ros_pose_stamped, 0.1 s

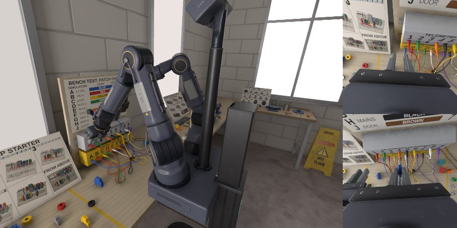R 518 39 325, 41 0 -91, -1 -100 0, 11. L 524 197 246, 61 0 -79, 0 -100 0, 21. Base. Camera -228 684 679, 47 -82 -32, -86 -50 4
right_pose: {position: {x: 0.5181, y: 0.0392, z: 0.3253}, orientation: {x: 0.978, y: -0.003, z: 0.209, w: 0.001}}
right_gripper: {position: 0.0110}
left_pose: {position: {x: 0.5236, y: 0.1966, z: 0.2461}, orientation: {x: -0.947, y: 0.002, z: -0.320, w: 0.002}}
left_gripper: {position: 0.0206}
base: {forward: 0.0000, left: 0.0000, turn_left: 0.000}

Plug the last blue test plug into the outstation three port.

right_pose: {position: {x: 0.5258, y: 0.0675, z: 0.2960}, orientation: {x: 0.981, y: -0.002, z: 0.196, w: -0.002}}
right_gripper: {position: 0.0000}
left_pose: {position: {x: 0.5031, y: 0.2388, z: 0.2538}, orientation: {x: -0.965, y: 0.000, z: -0.261, w: 0.003}}
base: {forward: 0.0001, left: 0.0000, turn_left: 0.000}
